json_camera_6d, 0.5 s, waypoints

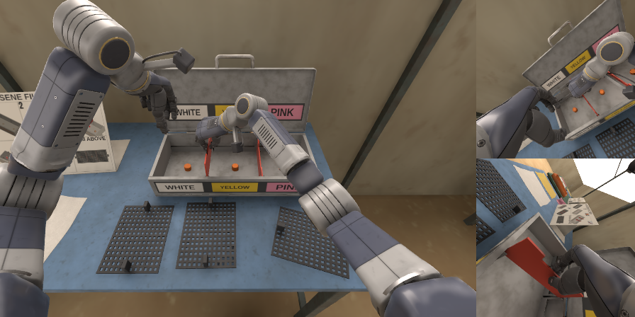R -101 -43 726, -11 42 90, -99 -10 -7, 0, tips 15 39 125, 25 52 126, 7 54 124, -10 43 56, -22 42 51. L -167 -89 500, 0 71 71, 0 71 -71, 40, tips 15 -19 125, 24 -74 126, 6 -74 125, -10 -40 66, -21 -39 60. Base. Head 0 45. Camera 616, 0 -70 -71
{"right": {"position": [-0.101, -0.043, 0.726], "rotation": [-0.058, 0.903, -0.426, -0.992, -0.098, -0.074], "gripper": 0.000, "thumb": [0.015, 0.039, 0.125], "index": [0.025, 0.052, 0.126], "middle": [0.007, 0.054, 0.124], "ring": [-0.010, 0.043, 0.056], "little": [-0.022, 0.042, 0.051]}, "left": {"position": [-0.167, -0.089, 0.500], "rotation": [1.000, -0.001, 0.001, 0.001, 0.708, -0.706], "gripper": 0.040, "thumb": [0.015, -0.019, 0.125], "index": [0.024, -0.074, 0.126], "middle": [0.006, -0.074, 0.125], "ring": [-0.010, -0.040, 0.066], "little": [-0.021, -0.039, 0.060]}, "base": [0.000, 0.000, 0.000], "head": [-0.002, 0.786]}

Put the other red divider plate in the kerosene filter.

{"right": {"position": [-0.100, -0.036, 0.734], "rotation": [-0.058, 0.903, -0.426, -0.992, -0.099, -0.074], "gripper": 0.000, "thumb": [0.020, 0.063, 0.114], "index": [0.022, 0.042, 0.123], "middle": [0.006, 0.045, 0.120], "ring": [-0.011, 0.043, 0.056], "little": [-0.021, 0.041, 0.051]}, "left": {"position": [-0.167, -0.089, 0.500], "rotation": [1.000, 0.000, 0.002, 0.001, 0.708, -0.706], "gripper": 0.040, "thumb": [0.015, -0.018, 0.125], "index": [0.024, -0.074, 0.126], "middle": [0.006, -0.074, 0.125], "ring": [-0.010, -0.041, 0.066], "little": [-0.021, -0.039, 0.060]}, "base": [0.000, 0.000, 0.000], "head": [-0.003, 0.786]}
